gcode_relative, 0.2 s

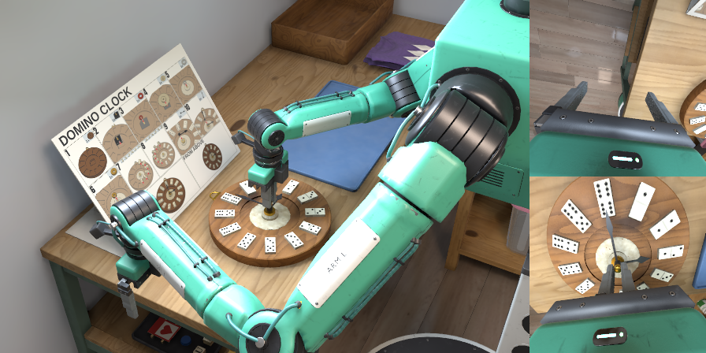R 524 8 77, -1 0 -100, 0 -100 0, 13. L 575 402 122, 0 0 -100, 0 -100 0, 110. Base. Camera -80 1058 1155, 39 -66 -64, -87 -49 -2

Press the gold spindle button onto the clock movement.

T1 G91 G1 X0.0 Y0.1 Z0.0 A-0.2 B0.1 C0.0 S27.9
